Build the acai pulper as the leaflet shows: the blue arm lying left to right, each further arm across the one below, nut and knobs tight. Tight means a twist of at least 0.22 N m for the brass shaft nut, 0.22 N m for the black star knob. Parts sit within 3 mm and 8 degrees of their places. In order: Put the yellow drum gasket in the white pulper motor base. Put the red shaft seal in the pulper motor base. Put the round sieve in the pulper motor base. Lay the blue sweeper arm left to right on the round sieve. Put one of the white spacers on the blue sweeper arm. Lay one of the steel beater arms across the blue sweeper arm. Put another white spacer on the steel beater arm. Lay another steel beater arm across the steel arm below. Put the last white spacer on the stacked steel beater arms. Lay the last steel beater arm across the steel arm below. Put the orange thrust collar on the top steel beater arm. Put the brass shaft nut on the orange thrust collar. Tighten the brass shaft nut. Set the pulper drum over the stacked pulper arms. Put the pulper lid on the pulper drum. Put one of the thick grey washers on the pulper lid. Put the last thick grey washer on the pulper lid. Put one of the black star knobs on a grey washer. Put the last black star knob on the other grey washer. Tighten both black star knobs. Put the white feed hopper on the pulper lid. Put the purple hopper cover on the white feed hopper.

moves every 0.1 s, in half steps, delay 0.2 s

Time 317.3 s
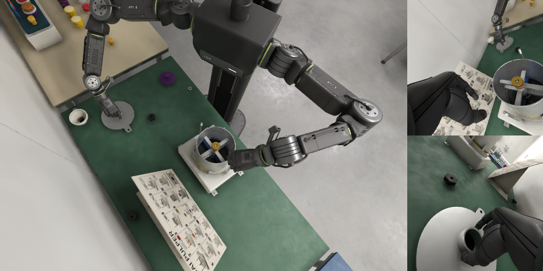C568 R409763381499600499562500422027t512512605i513565606m506538553r492535548l482535543e414672451 L539684303500600500600500501012t513478605i513443605m505463562r491466555l482468550e629651331

R546412480t503522495i502480495
R564412472t502516496i502486496
R573416467500502500500t500511497i501490497m500500501e499468512
R566432470t498492504i498508504m500499510r500498509l501498507
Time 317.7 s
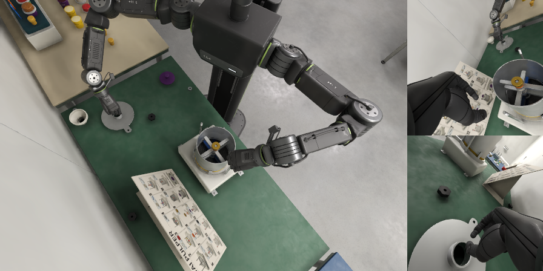C568 R414751379499600499562500422000t514530601i515547601m506538553r492536547l482535543e414668455 L539684303500600500600500501012t513478605i513443605m505463562r491466555l482468550e629651331

R543458482t498492504i498507504
Rt499495504i499506504r500499507
Rt500501501i500499501
Rt500505500i500496500
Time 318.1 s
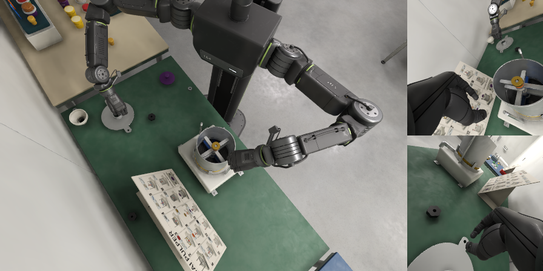C568 R424741374499600499561500421004t512527604i513551605m506536562r492534555l482533550e414664457 L539685303500600500600500501012t513478605i513443605m505463562r491466555l482468550e629651331

Rt500506500i500495500
Ri501496500
Rt500501500i500498500
R496490502500504500500t500491500i499509500
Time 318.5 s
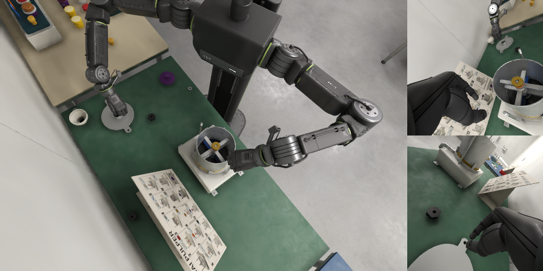C568 R424741374499600499561500421000t513532605i513547606m506537562r492534555l482533550e414664457 L539684303500600500600500501012t513478605i513443605m505463562r491466555l482468550e629651331

R491478507500508500500t500485500i499515500
R471486515500514500500t500481500i499519500
R452508522500520500500t500481500i500518500
R436536530500524500500
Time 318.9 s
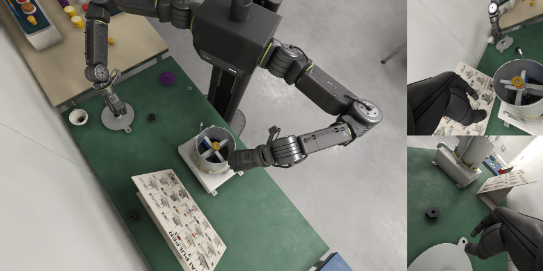C568 R423739375499600499559500419011t513523605i513556605m506537562r492534555l482533550e414663458 L539684303500600500600500501012t513478605i513443605m505463562r491466555l482468550e629651331

R431554532500528500500
R440560527502526500500
R458556520502522500500
R477540512500514500500
